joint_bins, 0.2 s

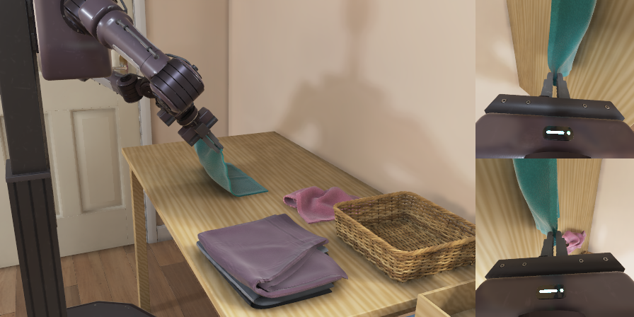R joints 42 53 -92 124 0 -71 1, 424 -118 164, 65 1 -76, 76 0 65, 5. L joints 9 45 -66 123 37 -68 -52, 422 122 163, 65 0 -76, -76 0 -65, 7. Torso joints 854. Base. Camera -92 -1454 623, 38 87 -33, 92 -40 1

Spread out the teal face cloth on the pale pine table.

157 121 75 125 172 128 120 6 129 129 109 124 154 138 117 12 128 128 128 128
